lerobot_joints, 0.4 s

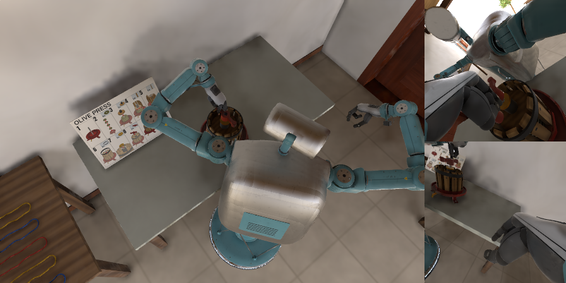R joints 113 81 -81 104 127 -77 -20, 461 -321 946, -26 22 -94, 64 77 1, 14, tips 15 26 124, 15 67 125, 6 44 74. L joints 113 82 -71 117 148 -99 -67, 334 292 993, -7 -13 -99, 46 87 -15, 0, tips 21 -44 81, 18 -48 125, 6 -43 74. Torso joints 147. Base. Camera -347 159 2107, 42 10 -90, 25 -97 1
{"right_j1.pos": 112.6, "right_j2.pos": 81.1, "right_j3.pos": -81.1, "right_j4.pos": 103.8, "right_j5.pos": 126.6, "right_j6.pos": -77.1, "right_j7.pos": -19.8, "right_grip.pos": 15, "right_thumb_x.pos": 15.3, "right_thumb_y.pos": 26.4, "right_thumb_z.pos": 124.1, "right_index_x.pos": 15.2, "right_index_y.pos": 67.0, "right_index_z.pos": 125.2, "right_middle_x.pos": 6.3, "right_middle_y.pos": 43.8, "right_middle_z.pos": 74.3, "left_j1.pos": 113.0, "left_j2.pos": 81.9, "left_j3.pos": -70.6, "left_j4.pos": 117.1, "left_j5.pos": 148.4, "left_j6.pos": -98.8, "left_j7.pos": -67.3, "left_grip.pos": 0, "left_thumb_x.pos": 20.8, "left_thumb_y.pos": -43.6, "left_thumb_z.pos": 80.7, "left_index_x.pos": 17.5, "left_index_y.pos": -47.8, "left_index_z.pos": 124.6, "left_middle_x.pos": 5.7, "left_middle_y.pos": -43.1, "left_middle_z.pos": 74.3, "t1.pos": 146.6, "forward.pos": 0.0, "left.pos": 0.0, "turn_left.pos": 0.0}

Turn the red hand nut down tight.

{"right_j1.pos": 112.5, "right_j2.pos": 81.1, "right_j3.pos": -81.2, "right_j4.pos": 103.8, "right_j5.pos": 126.6, "right_j6.pos": -77.0, "right_j7.pos": -19.9, "right_grip.pos": 15, "right_thumb_x.pos": 15.5, "right_thumb_y.pos": 27.0, "right_thumb_z.pos": 124.3, "right_index_x.pos": 14.9, "right_index_y.pos": 67.3, "right_index_z.pos": 125.2, "right_middle_x.pos": 6.3, "right_middle_y.pos": 43.8, "right_middle_z.pos": 74.7, "left_j1.pos": 116.0, "left_j2.pos": 72.8, "left_j3.pos": -74.7, "left_j4.pos": 118.2, "left_j5.pos": 146.0, "left_j6.pos": -90.3, "left_j7.pos": -61.9, "left_grip.pos": 0, "left_thumb_x.pos": 21.4, "left_thumb_y.pos": -43.0, "left_thumb_z.pos": 80.0, "left_index_x.pos": 17.7, "left_index_y.pos": -46.8, "left_index_z.pos": 124.5, "left_middle_x.pos": 5.7, "left_middle_y.pos": -43.1, "left_middle_z.pos": 74.2, "t1.pos": 147.2, "forward.pos": -0.1, "left.pos": 0.0, "turn_left.pos": 0.0}
